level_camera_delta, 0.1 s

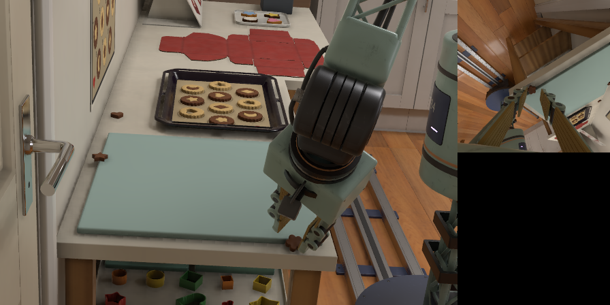R 144 552 1031, -1 79 62, -78 -39 49, 38. Camera 1399, 3 39 92, 100 -7 0

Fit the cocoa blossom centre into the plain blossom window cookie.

R500501501500485489500
